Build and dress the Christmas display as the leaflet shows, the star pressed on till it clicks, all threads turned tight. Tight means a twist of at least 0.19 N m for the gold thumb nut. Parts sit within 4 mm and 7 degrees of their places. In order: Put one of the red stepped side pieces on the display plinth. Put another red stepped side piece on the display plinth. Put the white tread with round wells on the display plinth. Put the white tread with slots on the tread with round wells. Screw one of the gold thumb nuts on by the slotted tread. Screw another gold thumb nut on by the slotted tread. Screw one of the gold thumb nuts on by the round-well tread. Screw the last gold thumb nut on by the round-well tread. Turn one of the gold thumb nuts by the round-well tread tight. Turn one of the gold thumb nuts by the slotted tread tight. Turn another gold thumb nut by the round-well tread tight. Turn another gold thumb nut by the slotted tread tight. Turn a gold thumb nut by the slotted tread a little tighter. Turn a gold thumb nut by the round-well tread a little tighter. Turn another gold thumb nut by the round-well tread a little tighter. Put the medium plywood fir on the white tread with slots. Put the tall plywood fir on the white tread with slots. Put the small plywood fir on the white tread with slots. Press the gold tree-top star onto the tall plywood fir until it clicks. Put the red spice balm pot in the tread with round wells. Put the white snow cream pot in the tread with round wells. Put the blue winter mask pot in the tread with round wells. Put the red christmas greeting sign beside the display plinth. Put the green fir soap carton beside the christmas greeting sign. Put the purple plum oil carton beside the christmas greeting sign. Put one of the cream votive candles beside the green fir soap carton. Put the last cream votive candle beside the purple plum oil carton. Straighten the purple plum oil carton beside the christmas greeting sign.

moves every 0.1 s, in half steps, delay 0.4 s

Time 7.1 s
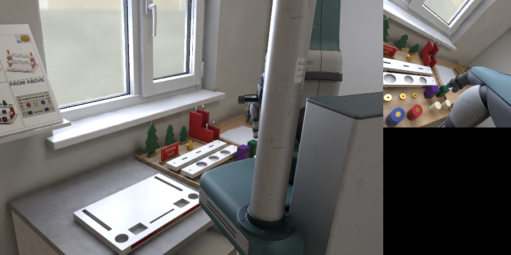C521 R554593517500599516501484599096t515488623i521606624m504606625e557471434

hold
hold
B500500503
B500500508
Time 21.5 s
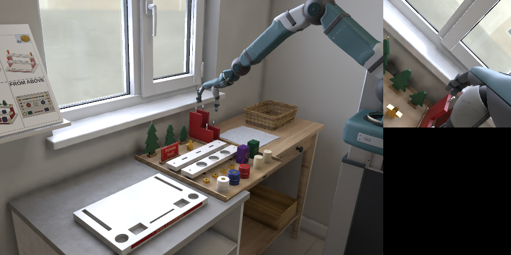C521 R520603610488599511427484566083t515498624i521596626m504596625e602502541

R501498502
hold
hold
R498500501
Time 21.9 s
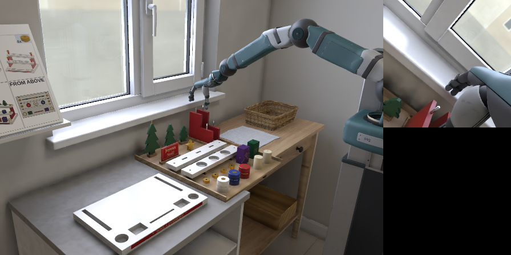C521 R512607630488599511431484570083t515498624i521596626m504596625e597520551

R497508503
R495528507
R494542511
R494544511500500500500
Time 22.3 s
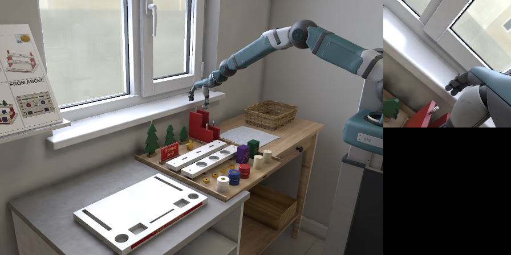C521 R512607630487598512431482570083t515498624i521596626m504596625e597520551

R497540508
R498534504
R501538502
R498548501
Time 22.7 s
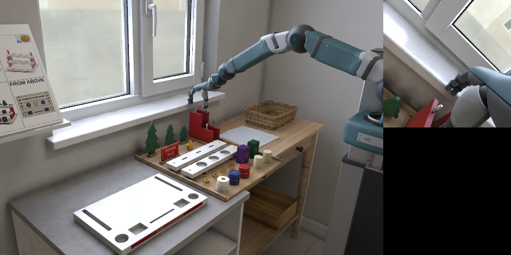C521 R511614632488598512431483570083t515498624i521596626m504596625e595528553

R497552500t500512500i500489500m499487501
hold
Rt500511500i500490500
R494512500t500501500i500499500m500502500
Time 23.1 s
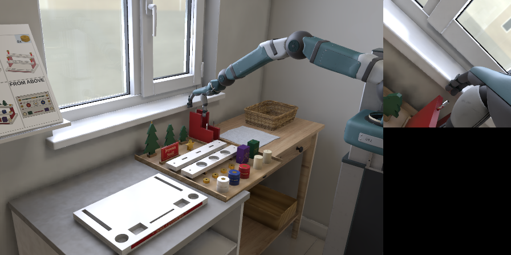C521 R511617633485598516431478569083t515498624i521596626m505596624e595530553

Rt501506500i500499500
Rt501512500i500494500m500500499
Ri500492500m500496500
Rt500512500i499491500
